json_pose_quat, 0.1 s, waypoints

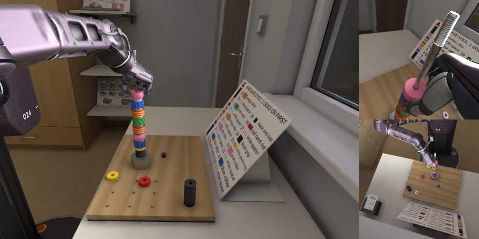R 436 -36 282, -13 37 -92, 94 34 0, 32, tips 13 8 105, 12 70 105, 5 36 58, -8 35 50, -18 34 45. Base. Camera 450 -653 472, 17 90 -41, 98 -17 2
{"arm": {"position": [0.436, -0.036, 0.282], "rotation": [0.163, -0.564, -0.801, -0.115], "gripper": 0.032, "thumb": [0.013, 0.008, 0.105], "index": [0.012, 0.070, 0.105], "middle": [0.005, 0.036, 0.058], "ring": [-0.008, 0.035, 0.050], "little": [-0.018, 0.034, 0.045]}, "base": [0.000, 0.000, 0.000]}

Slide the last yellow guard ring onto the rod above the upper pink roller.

{"arm": {"position": [0.440, -0.048, 0.286], "rotation": [0.164, -0.562, -0.802, -0.114], "gripper": 0.033, "thumb": [0.013, 0.009, 0.105], "middle": [0.005, 0.036, 0.062], "ring": [-0.008, 0.035, 0.053], "little": [-0.017, 0.032, 0.048]}, "base": [0.000, 0.000, 0.001]}
